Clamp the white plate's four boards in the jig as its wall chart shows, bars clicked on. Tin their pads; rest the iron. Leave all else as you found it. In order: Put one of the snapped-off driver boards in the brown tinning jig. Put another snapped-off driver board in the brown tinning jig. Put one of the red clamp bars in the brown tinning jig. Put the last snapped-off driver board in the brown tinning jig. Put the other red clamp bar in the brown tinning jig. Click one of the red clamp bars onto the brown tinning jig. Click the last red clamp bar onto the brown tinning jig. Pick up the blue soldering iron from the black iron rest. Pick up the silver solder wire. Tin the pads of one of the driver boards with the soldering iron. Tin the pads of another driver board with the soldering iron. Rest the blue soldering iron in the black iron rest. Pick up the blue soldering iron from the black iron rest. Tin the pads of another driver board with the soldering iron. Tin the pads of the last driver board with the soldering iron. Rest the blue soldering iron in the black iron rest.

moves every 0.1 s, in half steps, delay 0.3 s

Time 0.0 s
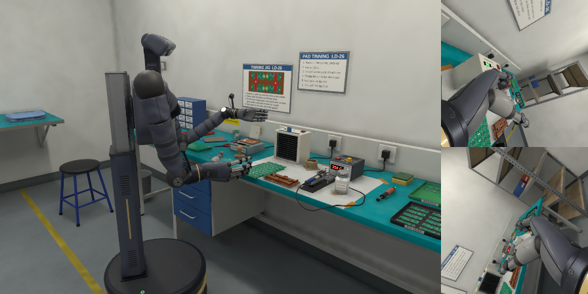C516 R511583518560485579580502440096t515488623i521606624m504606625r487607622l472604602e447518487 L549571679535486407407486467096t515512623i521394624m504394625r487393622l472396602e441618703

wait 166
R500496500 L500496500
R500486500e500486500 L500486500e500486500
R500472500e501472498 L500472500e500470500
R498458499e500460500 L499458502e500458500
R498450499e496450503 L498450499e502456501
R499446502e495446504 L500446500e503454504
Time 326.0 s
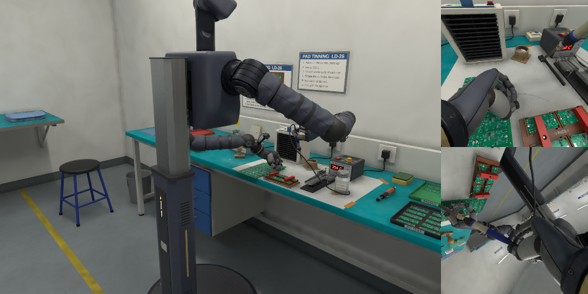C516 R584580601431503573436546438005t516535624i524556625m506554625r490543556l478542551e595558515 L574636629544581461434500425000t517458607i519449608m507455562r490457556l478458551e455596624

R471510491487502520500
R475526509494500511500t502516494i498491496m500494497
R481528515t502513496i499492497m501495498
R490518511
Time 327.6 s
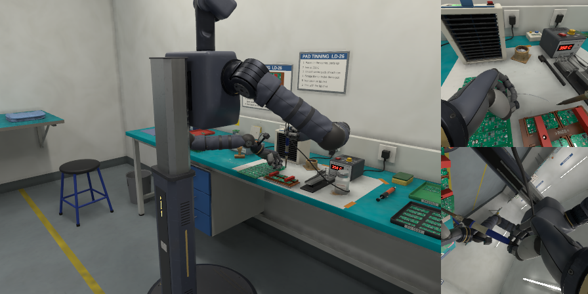C516 R575580596434498575425514435005t516534624i525555625m506554625r490543556l478542551e591563507 L574636629544581461434500425000t517458607i519449608m507455562r490457556l478458551e455596624

R495516509
hold
hold
hold
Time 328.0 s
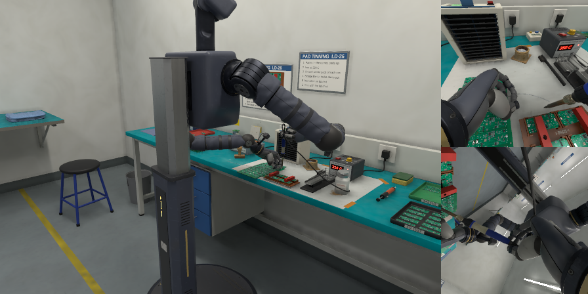C516 R572583601434498575425514435005t516534624i525555625m506554625r490543556l478542551e590565511 L574636629544581461434500425000t517458607i519449608m507455562r490457556l478458551e455596624

hold
hold
hold
hold
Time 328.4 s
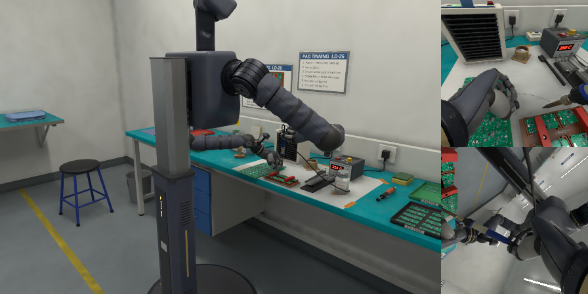C516 R571583601434498575425514435005t516534624i525555625m506554625r490543556l478542551e590565511 L574636629544581461434500425000t517458607i519449608m507455562r490457556l478458551e455596624

hold
hold
R525500500t501514495m500495498
R546500499
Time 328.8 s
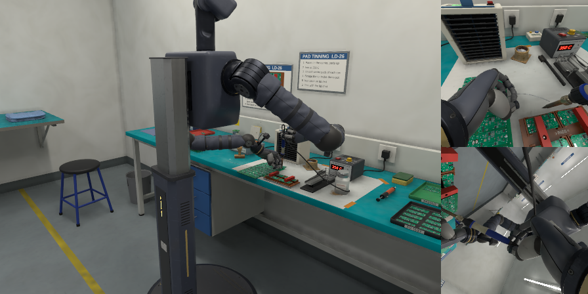C516 R571583601434498575425514435005t516534624i525555625m506554625r490543556l478542551e590565511 L574636629544581461434500425000t517458607i519449608m507455562r490457556l478458551e455596624

R537498499
Rt501516495i497491497m499494497
Rt501514495i497492497m499495497
hold
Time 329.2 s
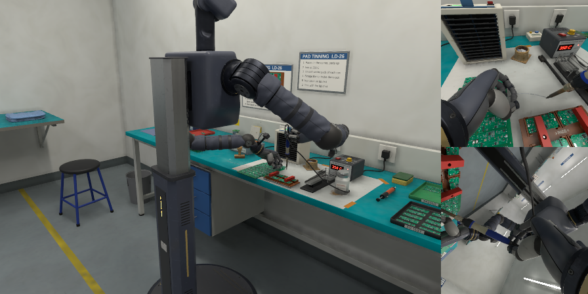C516 R577583601434498575425514435005t516534624i525555625m506554625r490543556l478542551e591564513 L574636629544581461434500425000t517458607i519449608m507455562r490457556l478458551e455596624

hold
Ri499492497
hold
R496500500
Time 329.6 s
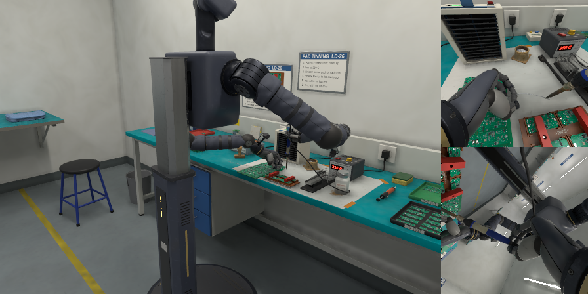C516 R578583601434498575425514435005t515534624i523555625m506554625r490543556l478542551e591564514 L574636629544581461434500425000t517458607i519449608m507455562r490457556l478458551e455596624

R473498499e498500486
R452496497e496504473
R458498485e494504465
R477500470m500495498
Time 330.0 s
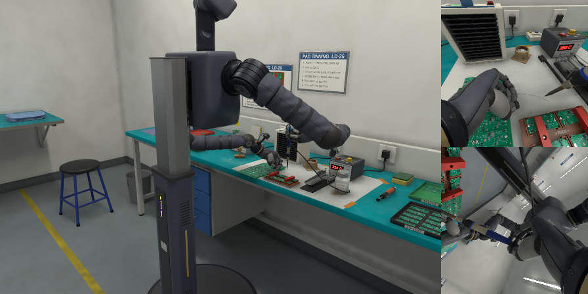C516 R577583601434498575425514435005t515534624i524555625m506554625r490543556l478542551e591564514 L574636629544581461434500425000t517458607i519449608m507455562r490457556l478458551e455596624

R488500458
R488502453
R489502451
R488502453
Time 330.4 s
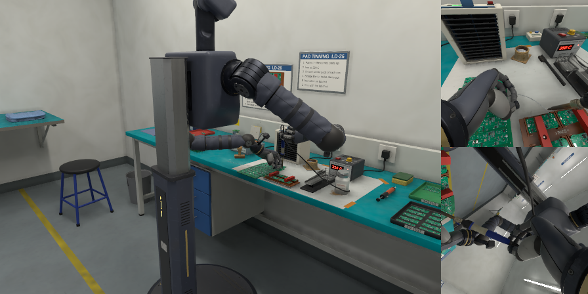C516 R570583597434498576425514435005t515534624i524555625m506555625r490543556l478542551e590564507 L574636629544581461434500425000t517458607i519449608m507455562r490457556l478458551e455596624

R489506460
R492510469
R496516482
R498518495
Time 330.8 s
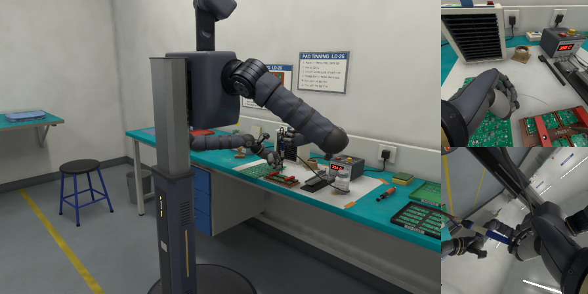C516 R567583587435498576425514435005t515535624i524555625m506555625r490543556l478542551e589563497 L574636629544581461434500425000t517458607i519449608m507455562r490457556l478458551e455596624

R498514499
hold
hold
hold
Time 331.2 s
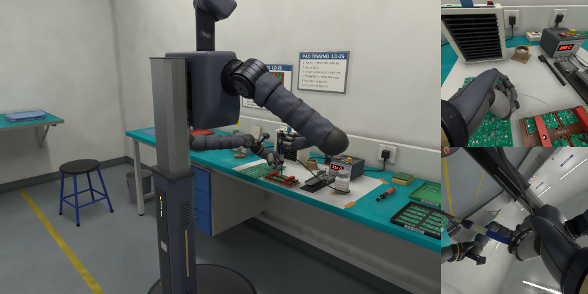C516 R567587583434498575425514435005t515535624i524555625m506555625r490543556l478542551e587563494 L574636629544581461434500425000t517458607i519449608m507455562r490457556l478458551e455596624

hold
hold
hold
hold
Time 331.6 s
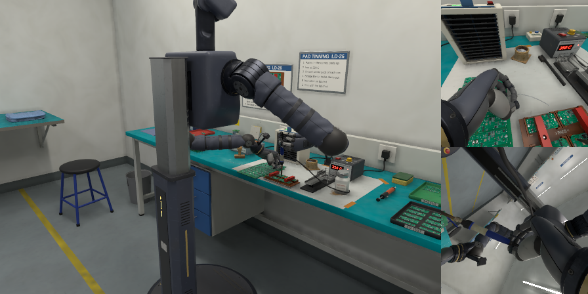C516 R566587583434498575425514435005t515535624i524555625m506555625r490543556l478542551e587563494 L574636629544581461434500425000t517458607i519449608m507455562r490457556l478458551e455596624

hold
hold
hold
hold
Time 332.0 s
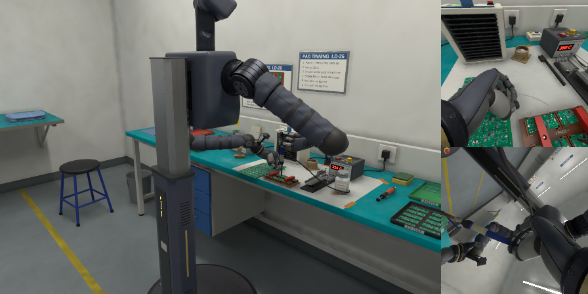C516 R566587583434498575425514435005t515535624i524555625m506555625r490543556l478542551e587563494 L574636629544581461434500425000t517458607i519449608m507455562r490457556l478458551e455596624

Rt503513496
hold
hold
hold
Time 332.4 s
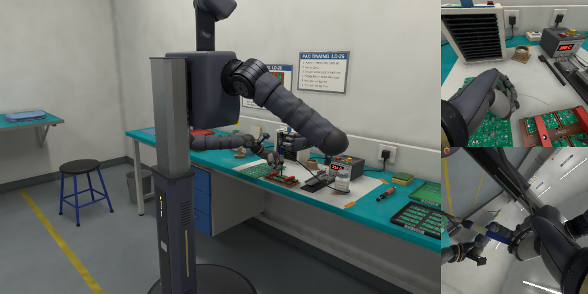C516 R567587583434498575425514435005t515535624i524555625m506555625r490543556l478542551e587563494 L574636629544581461434500425000t517458607i519449608m507455562r490457556l478458551e455596624

hold
hold
hold
hold
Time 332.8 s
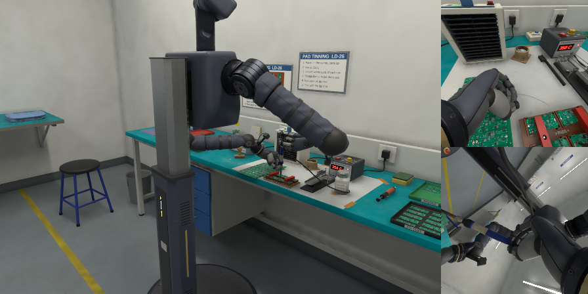C516 R567587583434498575425514435005t516534624i524555625m506554625r490543556l478542551e587563494 L574636629544581461434500425000t517458607i519449608m507455562r490457556l478458551e455596624

hold
hold
hold
hold
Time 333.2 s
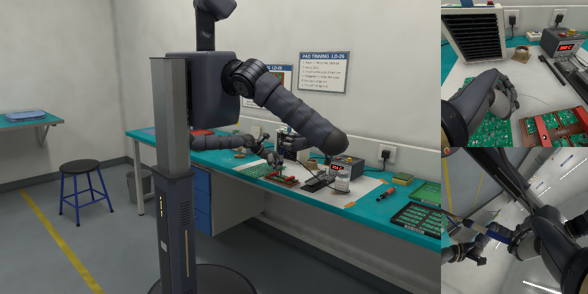C516 R567587583434498575425514435005t516534624i524555625m506554625r490543556l478542551e587563494 L574636629544581461434500425000t517458607i519449608m507455562r490457556l478458551e455596624

hold
hold
hold
hold
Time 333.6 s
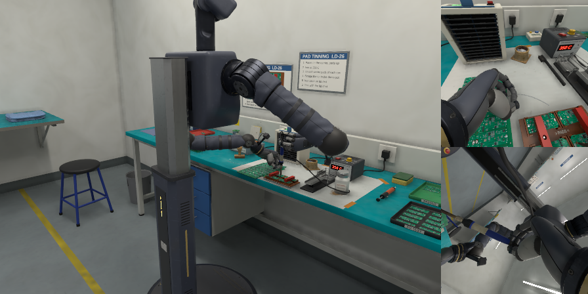C516 R567587583434498575425514435005t516534624i524555625m506554625r490543556l478542551e587563494 L574636629544581461434500425000t517458607i519449608m507455562r490457556l478458551e455596624

hold
hold
hold
hold
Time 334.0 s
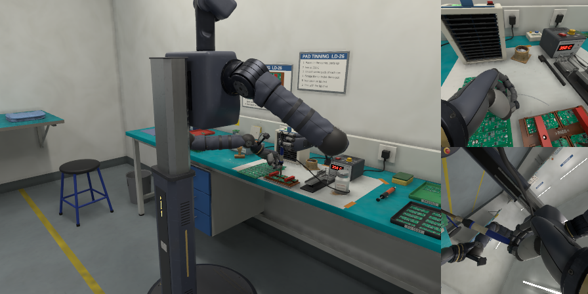C516 R567587583434498575425514435005t516534624i524555625m506554625r490543556l478542551e587563494 L574636629544581461434500425000t517458607i519449608m507455562r490457556l478458551e455596624

R500484504
R502472513
R509478530
R513492548
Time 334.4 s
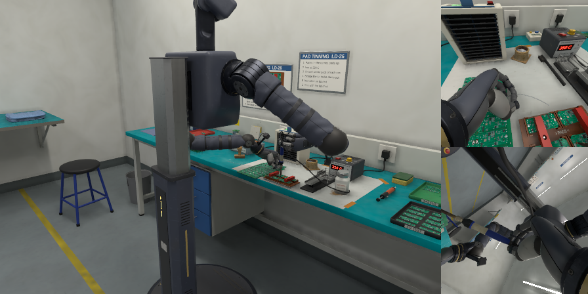C516 R566587583434498575425514435005t516534624i524555625m506554625r490543556l478542551e587563494 L574636629544581461434500425000t517458607i519449608m507455562r490457556l478458551e455596624

R515500558
R514500559
R512500549t501514496
R510500537t502516495i498491496
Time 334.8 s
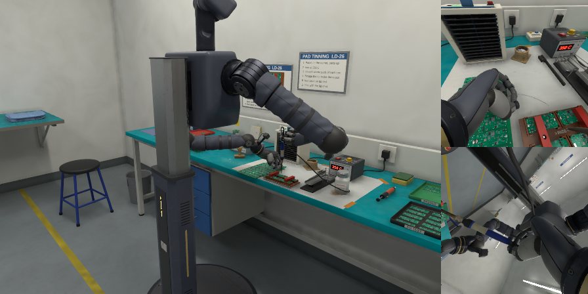C516 R569583591434498575425514435005t516534624i524555625m506554625r490543556l478542551e589563499 L574636629544581461434500425000t517458607i519449608m507455562r490457556l478458551e455596624

R507500522t502514496i498492497
Rm500496498
hold
hold
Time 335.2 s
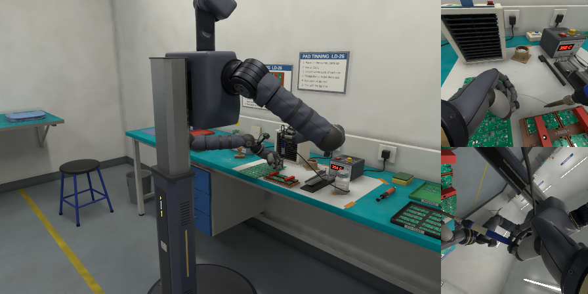C516 R571583600434498575425514435005t515534624i524555625m506554625r490543556l478542551e590565510 L574636629544581461434500425000t517458607i519449608m507455562r490457556l478458551e455596624

hold
hold
hold
hold
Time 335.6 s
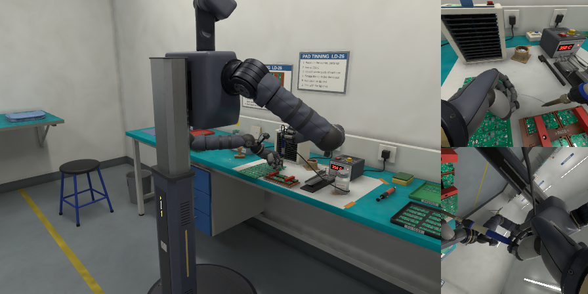C516 R571583601434498575425514435005t515535624i524556625m506555625r490543556l478542551e590565511 L574636629544581461434500425000t517458607i519449608m507455562r490457556l478458551e455596624

hold
hold
R522500498
R542500497
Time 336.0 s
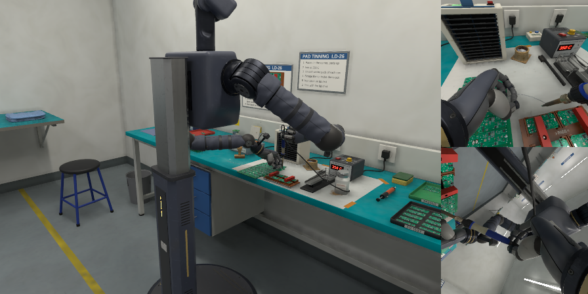C516 R571583601434498575425514435005t515535624i524556625m506555625r490543556l478542551e590565511 L574636629544581461434500425000t517458607i519449608m507455562r490457556l478458551e455596624

R535498498
R507500499t502514495i498491496m500495498
R473498499
R452496497
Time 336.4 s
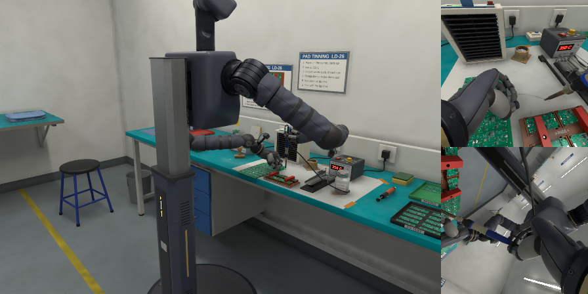C516 R577583600434498575425514435005t515535624i524556625m506555625r490543556l478542551e591564513 L574636629544581461434500425000t517458607i519449608m507455562r490457556l478458551e455596624

R459498483i498492497
R478500468
R488502458t502516495i498491497m499494498
R488502453t502513496i498492497m499495498
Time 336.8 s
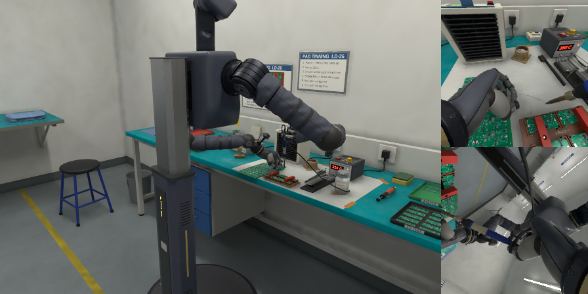C516 R571583600434498575425514435005t515535624i524555625m507555625r490543556l478542551e590564511 L574636629544581461434500425000t517458607i519449608m507455562r490457556l478458551e455596624

R487502452
R487502455
R489504460
R492510469
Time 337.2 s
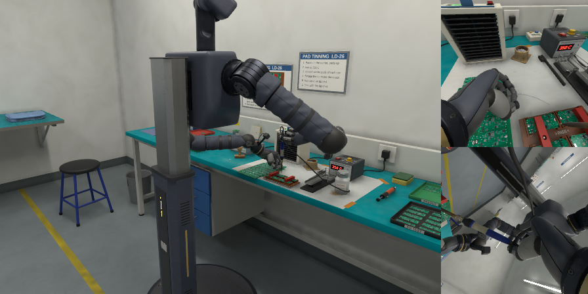C516 R568583591435498576425514435005t515535624i524556625m506555625r490543556l478542551e589564501 L574636629544581461434500425000t517458607i519449608m507455562r490457556l478458551e455596624

R496516482
R497518494
R498512499
hold
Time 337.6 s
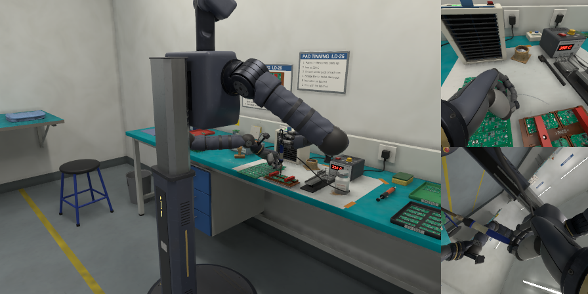C516 R566585583435498576425514435005t515535624i523556625m506554625r490543556l478542551e587563493 L574636629544581461434500425000t517458607i519449608m507455562r490457556l478458551e455596624

hold
hold
hold
hold
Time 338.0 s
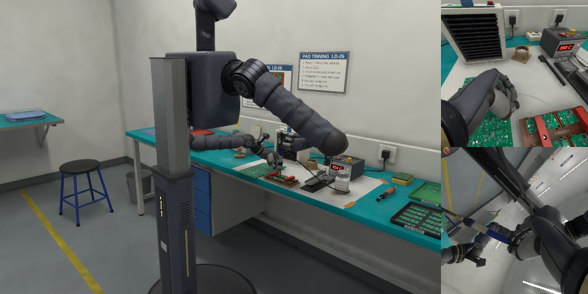C516 R566587583434498575425514435005t515535624i523556625m506554625r490543556l478542551e587563493 L574636629544581461434500425000t517458607i519449608m507455562r490457556l478458551e455596624

hold
hold
hold
hold
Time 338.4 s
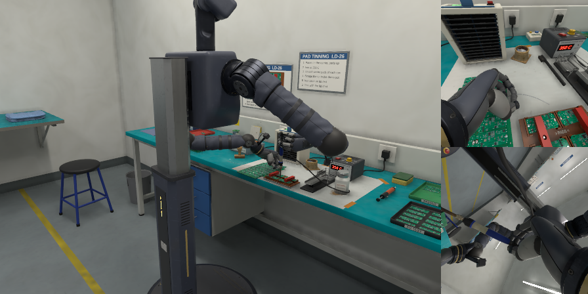C516 R566587583434498575425514435005t515535624i523556625m506554625r490543556l478542551e587563493 L574636629544581461434500425000t517458607i519449608m507455562r490457556l478458551e455596624

hold
hold
R500500500
hold
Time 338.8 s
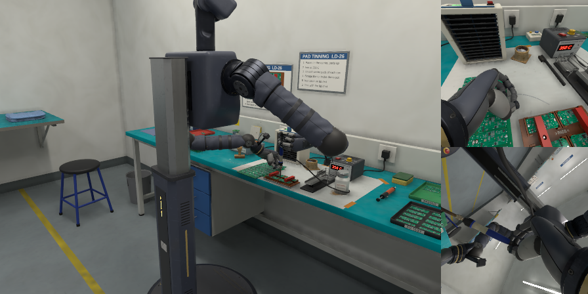C516 R566587583434498575425514435005t515535624i523556625m506554625r490543556l478542551e587563493 L574636629544581461434500425000t517458607i519449608m507455562r490457556l478458551e455596624

hold
hold
hold
Rt501513495i499492497
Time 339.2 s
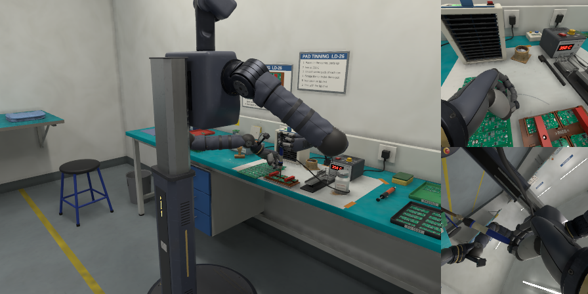C516 R566587583434498575425514435005t515535624i523556625m506554625r490543556l478542551e587563493 L574636629544581461434500425000t517458607i519449608m507455562r490457556l478458551e455596624

hold
hold
hold
hold
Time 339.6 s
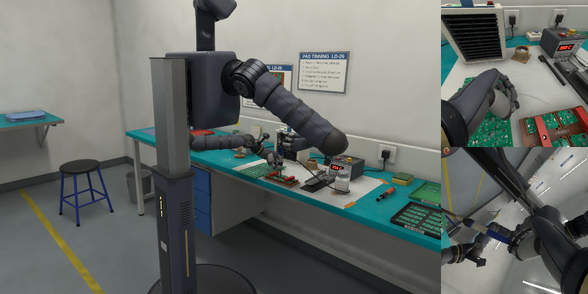C516 R566587583434498575425514435005t515535624i524555625m506555625r490543556l478542551e587563493 L574636629544581461434500425000t517458607i519449608m507455562r490457556l478458551e455596624

hold
hold
hold
hold
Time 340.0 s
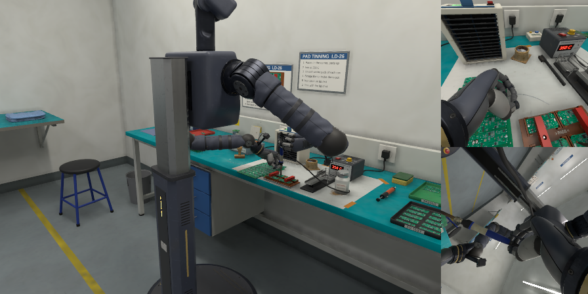C516 R566587583434498575425514435005t515535624i524555625m506555625r490543556l478542551e587563493 L574636629544581461434500425000t517458607i519449608m507455562r490457556l478458551e455596624

hold
hold
hold
hold
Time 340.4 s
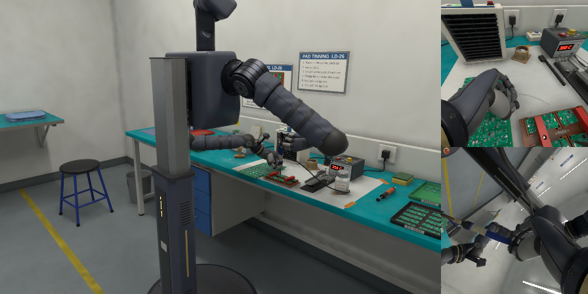C516 R566587583434498575425514435005t515535624i524555625m506555625r490543556l478542551e587563493 L574636629544581461434500425000t517458607i519449608m507455562r490457556l478458551e455596624

hold
hold
hold
hold
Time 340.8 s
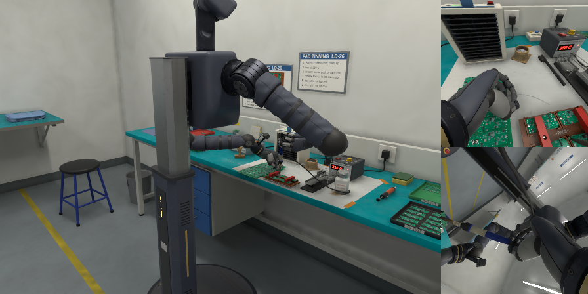C516 R566587583434498575425514435005t515535623i524555625m506554625r490543556l478542551e587563493 L574636629544581461434500425000t517458607i519449608m507455562r490457556l478458551e455596624

hold
hold
hold
hold
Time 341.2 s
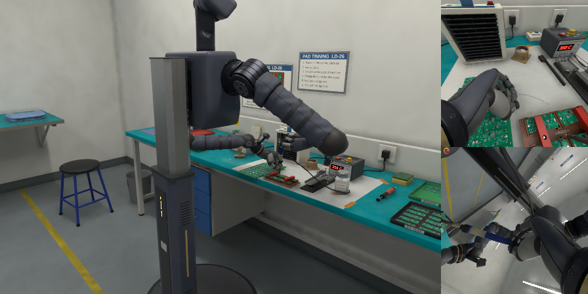C516 R566587583434498575425514435004t515535623i524555625m506554625r490543556l478542551e587563493 L574636629544581461434500425000t517458607i519449608m507455562r490457556l478458551e455596624

Rt503512496m500494497
hold
hold
hold
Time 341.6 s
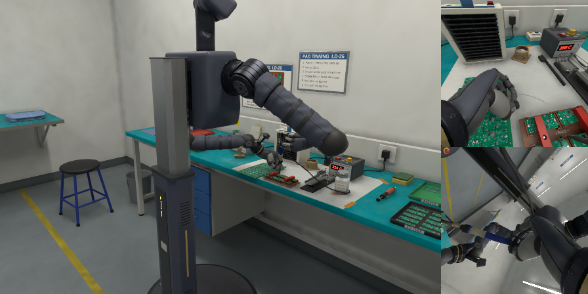C516 R566587583434498575425514435004t515535623i524555625m506554625r490543556l478542551e587563493 L574636629544581461434500425000t517458607i519449608m507455562r490457556l478458551e455596624

hold
hold
hold
hold
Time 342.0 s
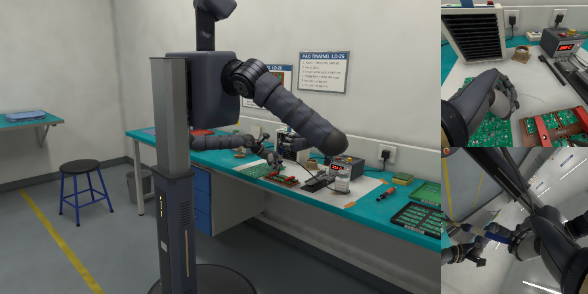C516 R566587583434498575425514435004t515535623i524555625m507554625r490543556l478542551e587563493 L574636629544581461434500425000t517458607i519449608m507455562r490457556l478458551e455596624

hold
hold
hold
hold
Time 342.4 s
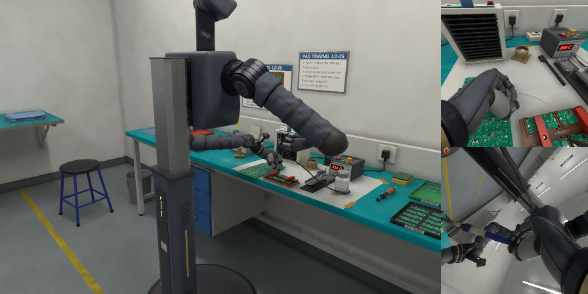C516 R566587583434498575425514435004t515535623i524555625m507554625r490543556l478542551e587563493 L574636629544581461434500425000t517458607i519449608m507455562r490457556l478458551e455596624

hold
hold
hold
hold
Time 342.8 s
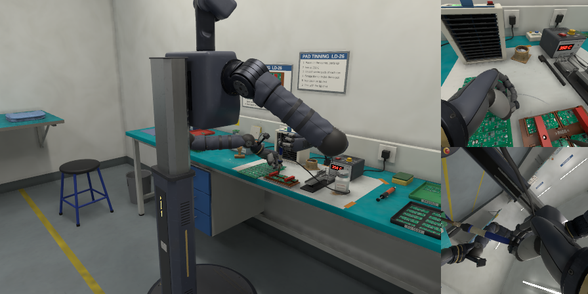C516 R566587583434498575425514435004t515535623i524555625m507554625r490543556l478542551e587563493 L574636629544581461434500425000t517458607i519449608m507455562r490457556l478458551e455596624

hold
hold
hold
hold
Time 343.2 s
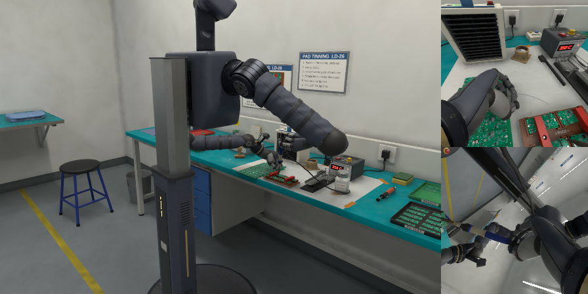C516 R566587583434498575425514435004t515535623i524555625m507554625r490543556l478542551e587563493 L574636629544581461434500425000t517458607i519449608m507455562r490457556l478458551e455596624

hold
hold
hold
hold
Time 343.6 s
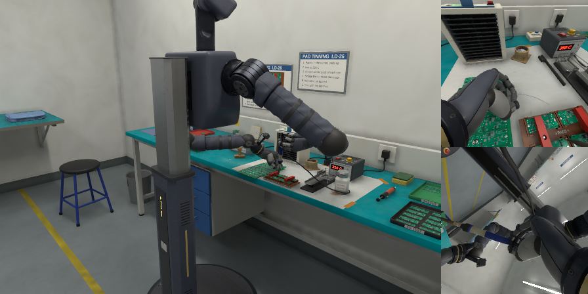C516 R566587583434498575425514435004t515535623i524555625m507554625r490543556l478542551e587563493 L574636629544581461434500425000t517458607i519449608m507455562r490457556l478458551e455596624

hold
hold
hold
Rt503512497
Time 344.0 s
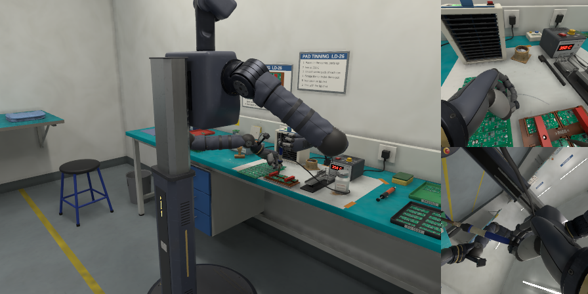C516 R566587583434498575425514435004t515535623i524555625m507554625r490543556l478542551e587563493 L574636629544581461434500425000t517458607i519449608m507455562r490457556l478458551e455596624

hold
hold
hold
hold
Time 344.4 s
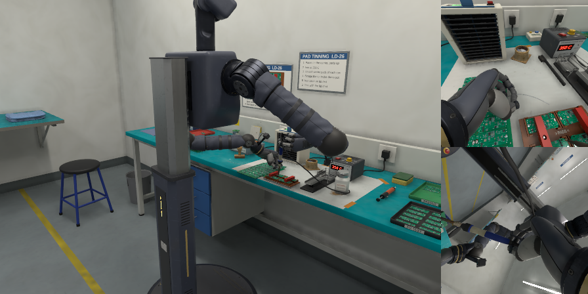C516 R566587583434498575425514435004t516535624i524555625m507554625r490543556l478542551e587563493 L574636629544581461434500425000t517458607i519449608m507455562r490457556l478458551e455596624

hold
hold
hold
hold
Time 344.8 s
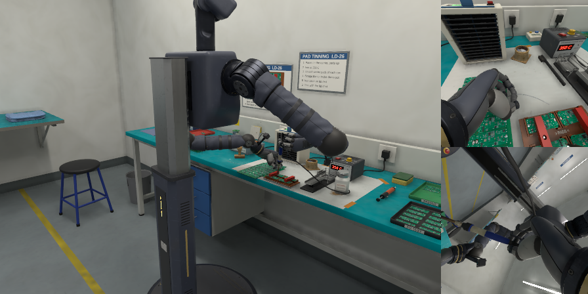C516 R566587583434498575425514435004t516535624i524555625m507554625r490543556l478542551e587563493 L574636629544581461434500425000t517458607i519449608m507455562r490457556l478458551e455596624

R499486502 L504498502
R502474505 L507496504e507496517
R508476520 L510494503e508494524
R511486535 L507496504e507494522
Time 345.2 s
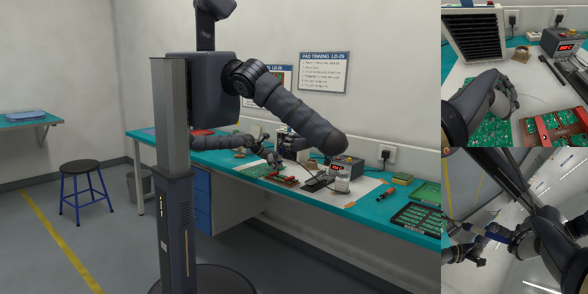C516 R566587583434498575425514435004t516535624i524555625m507554625r490543556l478542551e587563493 L574636629544581461434500425000t517458607i519449608m507455562r490457556l478458551e455596624

R514494546 L505498503
R517498550
R514500550
R513502548
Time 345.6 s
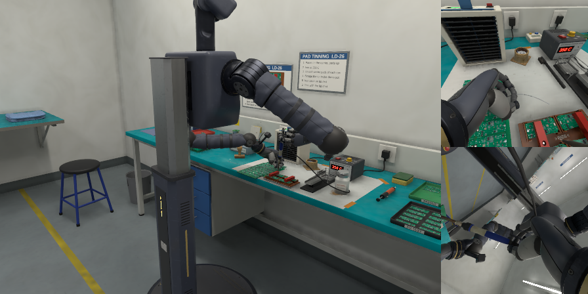C516 R568583588434498575425514435004t516535624i524555625m507554625r490543556l478542551e588563496 L576635630544581461434500425000t517458607i519449608m507455562r490457556l478458551e457595627

R513502540
R509500530
R505500516
hold
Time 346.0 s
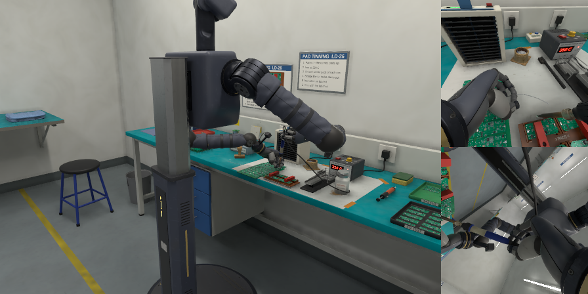C516 R571583598434498575425514435004t516535624i524555625m507554625r490543556l478542551e590565507 L576635630544581461434500425000t517458607i519449608m507455562r490457556l478458551e457595628

hold
R500498500
hold
hold
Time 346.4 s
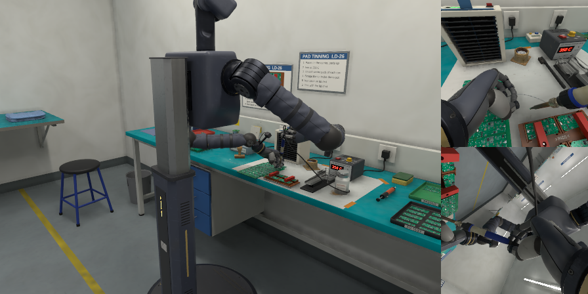C516 R572583601434498575425514435004t516535624i524555625m507554625r490543556l478542551e590565512 L576635630544581461434500425000t517458607i519449608m507455562r490457556l478458551e457595628

hold
hold
hold
hold
